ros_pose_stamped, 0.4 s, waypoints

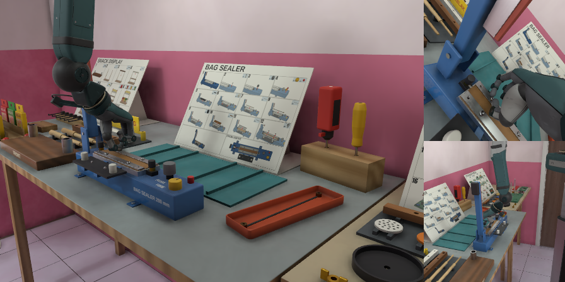R 401 -281 871, 0 -7 -100, 79 -61 4, 0, tips 12 38 106, 24 54 109, 7 44 70. Base. Camera -499 -459 1138, 96 -5 -26, -6 -100 -1
pose: {position: {x: 0.4011, y: -0.2806, z: 0.8707}, orientation: {x: 0.896, y: 0.442, z: -0.013, w: 0.030}}
gripper: {position: 0.0000}
thumb: {thumb_x: 0.0118, thumb_y: 0.0382, thumb_z: 0.1062}
index: {index_x: 0.0240, index_y: 0.0536, index_z: 0.1085}
middle: {middle_x: 0.0066, middle_y: 0.0443, middle_z: 0.0699}
base: {forward: 0.0000, left: 0.0000, turn_left: 0.000}

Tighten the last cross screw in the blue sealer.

pose: {position: {x: 0.4009, y: -0.2803, z: 0.8694}, orientation: {x: 0.897, y: 0.442, z: -0.014, w: 0.030}}
gripper: {position: 0.0006}
thumb: {thumb_x: 0.0197, thumb_y: 0.0434, thumb_z: 0.1027}
index: {index_x: 0.0213, index_y: 0.0476, index_z: 0.1047}
middle: {middle_x: 0.0066, middle_y: 0.0443, middle_z: 0.0696}
